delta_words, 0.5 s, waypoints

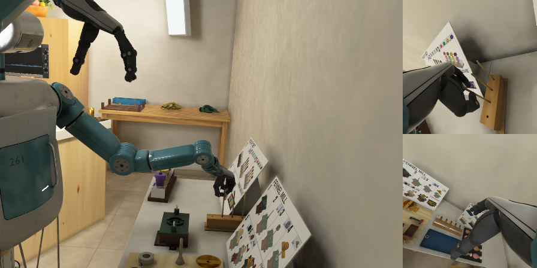R -186 51 732, 0 100 0, 97 0 -25, 96, tips 15 -12 123, 21 106 124, 4 106 125. L 125 530 1352, 6 100 6, -70 9 -71, 7, tips 18 -31 107, 18 -62 108, 7 -43 74. Base. Camera 662, 1 21 98, 100 -7 0

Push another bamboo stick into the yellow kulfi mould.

L up 58 away 1 tipaway 0 open 1t500500500i500500500m500500500 B500500500
